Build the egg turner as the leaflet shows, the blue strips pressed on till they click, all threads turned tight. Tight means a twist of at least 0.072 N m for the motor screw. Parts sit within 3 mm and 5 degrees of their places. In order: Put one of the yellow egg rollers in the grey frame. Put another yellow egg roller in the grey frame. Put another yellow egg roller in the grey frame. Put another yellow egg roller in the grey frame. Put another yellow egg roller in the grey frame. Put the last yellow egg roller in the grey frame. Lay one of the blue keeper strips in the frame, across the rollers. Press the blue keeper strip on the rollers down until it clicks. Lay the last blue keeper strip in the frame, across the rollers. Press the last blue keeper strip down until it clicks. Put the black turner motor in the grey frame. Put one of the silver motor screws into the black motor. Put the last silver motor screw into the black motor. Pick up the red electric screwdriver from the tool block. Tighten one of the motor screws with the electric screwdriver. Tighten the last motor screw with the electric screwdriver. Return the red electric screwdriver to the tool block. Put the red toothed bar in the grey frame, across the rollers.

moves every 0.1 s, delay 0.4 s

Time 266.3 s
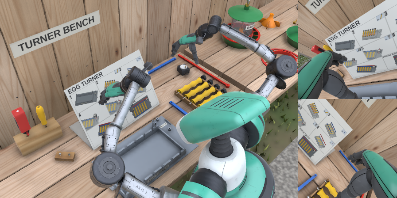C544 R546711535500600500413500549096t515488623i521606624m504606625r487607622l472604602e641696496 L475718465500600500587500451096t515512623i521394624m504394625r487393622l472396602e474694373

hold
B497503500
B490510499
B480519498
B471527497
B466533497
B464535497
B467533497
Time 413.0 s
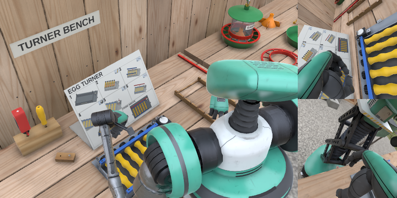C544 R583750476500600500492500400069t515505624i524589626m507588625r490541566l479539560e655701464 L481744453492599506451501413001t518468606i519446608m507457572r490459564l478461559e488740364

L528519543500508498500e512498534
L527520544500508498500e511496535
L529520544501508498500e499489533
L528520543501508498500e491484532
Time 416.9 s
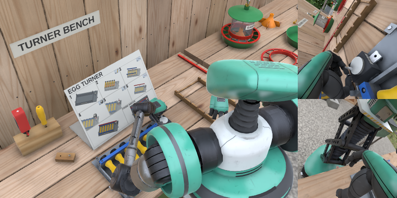C544 R583750476500600500492500400069t515505624i524589626m507588625r490541566l479539560e655701464 L518774500493595530425515435001t518468606i519446608m507457572r490459564l478461559e486736390

L500502499
L500502500
hold
hold
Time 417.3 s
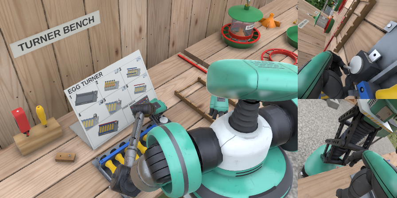C544 R583750476500600500492500400069t515505624i524589626m507588625r490541566l479539560e655701464 L518775500493595531425516436001t518468606i519446608m507457572r490459564l478461559e487736389

hold
hold
Lt500501500i500499500
Lt500502500i500498500
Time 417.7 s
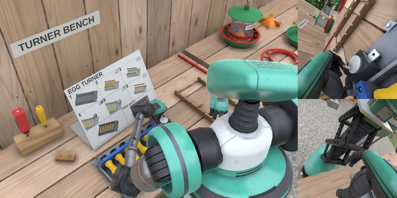C544 R583750476500600500492500400069t515505624i524589626m507588625r490541566l479539560e655701464 L518776500493595531425516436002t518468606i519446608m507457572r490459564l478461559e487736389

Lt500503500i500498500
Lt500503500i500497500
Lt500503500
Li499498500
Lt500500501i499495500m500500501
Lt500498501r500500501l500500501
L500496500
L500480500
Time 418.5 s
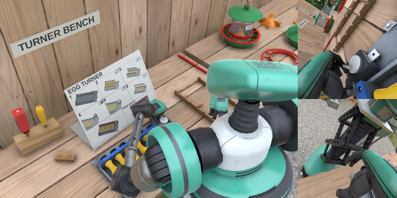C544 R583750476500600500492500400069t515505624i524589626m507588625r490541566l479539560e655701464 L518776500493595531425516436007t517472606i519442608m507457572r490459564l478461559e487736389

L500466500t500499500
L500474500t500498500m500500501r500500501l501500500
Lt500499500
hold
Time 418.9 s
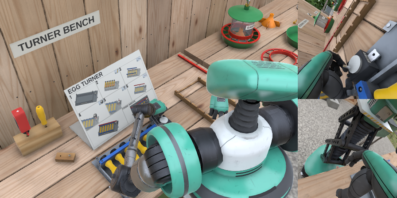C544 R583750476500600500492500400069t515505624i524589626m507588625r490541566l479539560e655701464 L518775500493595531425515436008t517470606i518438608m507457573r490459565l478461559e487736389

hold
L487483491499497500500t500502500i500497500
L473466483499494500500
L467459480499493499500t500502500
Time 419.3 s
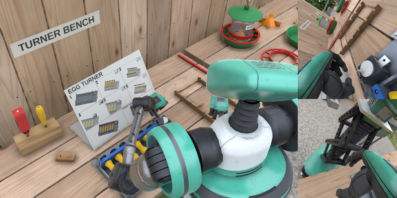C544 R583750476500600500492500400069t515505624i524589626m507588625r490541566l479539560e655701464 L518766500493595531425516435007t518469607i518438608m507457574r490459566l479461560e485734390

L467460480498493499500
L466461480498492500500
L465462480498492500500
L464464479498492500500
